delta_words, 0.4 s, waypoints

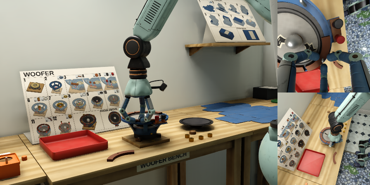R -4 230 940, 0 100 0, -24 0 -97, 23, tips 0 -20 133, 14 9 133, -18 11 133. Base. Camera 321, 0 14 99, 100 3 0

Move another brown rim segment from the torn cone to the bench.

R right 0 close 18t500503498i495497497m505497498 B500500500
